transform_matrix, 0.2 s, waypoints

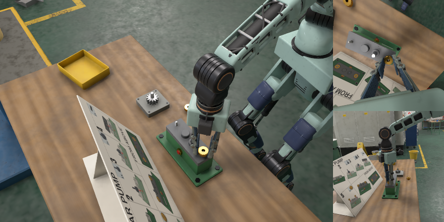R 613 204 107, 0 -1 -100, -75 67 0, 27. Camera 926 619 840, -29 -60 -75, -89 45 -1
matrix: -0.666 -0.746 0.000 0.613 -0.746 0.666 -0.005 0.204 0.004 -0.004 -1.000 0.107; gripper: 0.027

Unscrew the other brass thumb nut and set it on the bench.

matrix: -0.399 -0.917 0.002 0.613 -0.917 0.399 -0.005 0.203 0.004 -0.004 -1.000 0.107; gripper: 0.000
